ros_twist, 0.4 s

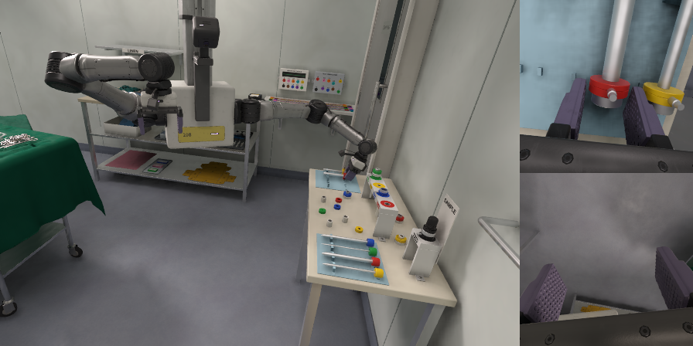R 485 -182 1184, 0 0 -100, 0 -100 0, 94. L 244 719 828, -17 -32 -93, -88 48 0, 42. Base. Camera 1377 -204 1464, -84 33 -43, 33 94 7

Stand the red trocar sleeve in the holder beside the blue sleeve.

right_twist: {linear: {x: 0.000, y: 0.000, z: 0.000}, angular: {x: 0.00, y: 0.00, z: 0.00}}
right_gripper: {position: 0.094}
left_twist: {linear: {x: -0.001, y: 0.000, z: -0.007}, angular: {x: 0.00, y: 0.00, z: 0.00}}
left_gripper: {position: 0.002}
cmd_vel: {linear: {x: 0.000, y: 0.000}, angular: {z: 0.000}}
